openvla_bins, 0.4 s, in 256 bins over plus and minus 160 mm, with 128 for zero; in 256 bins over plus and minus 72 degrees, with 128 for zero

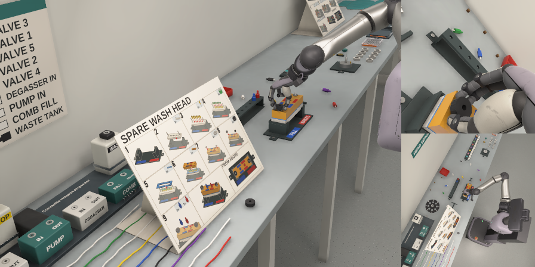R 259 -88 1490, 6 89 45, -80 -23 56, 18, tips 13 24 104, 20 54 105, 6 55 105, -8 34 50. Base. Camera 711, -5 -89 -45

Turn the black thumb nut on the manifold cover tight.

127 128 128 133 200 165 8 128 132 126 128 127 128 127 126 127 128 129 127 128 128 128
